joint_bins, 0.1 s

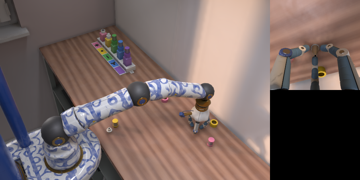R joints 12 68 0 43 1 68 -51, 689 -127 27, 1 1 -100, 78 62 2, 33, tips 0 -25 146, 21 12 146, -21 12 146. Torso joints 575. Base. Camera -38 -714 1110, 39 62 -69, 85 -52 1

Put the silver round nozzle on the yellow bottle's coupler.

128 129 128 128 128 128 128 46 128 128 128 128 128 128 128 128 128 128 128 128 128
